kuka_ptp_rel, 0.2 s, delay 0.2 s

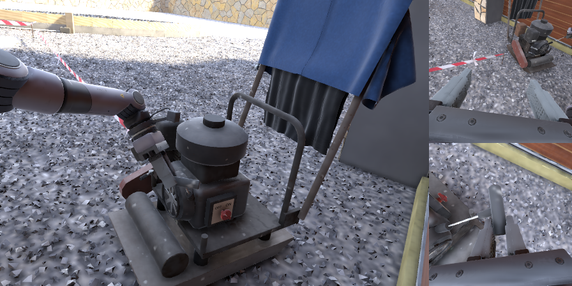R joints 29 57 -44 72 23 -76 -108, 437 -618 401, 8 -64 -76, -83 -46 30, 21. L joints -9 51 35 94 111 -81 116, 414 448 629, 59 -70 -40, -77 -63 -3, 94. Torso joints 20. Camera -36 -1042 797, 76 50 -41, 59 -80 11

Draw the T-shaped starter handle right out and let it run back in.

R: PTP_REL {A1 5.12, A2 -8.85, A3 -1.86, A4 -14.84, A5 -3.20, A6 5.78, A7 -0.91}
R: GRIP(0.0)
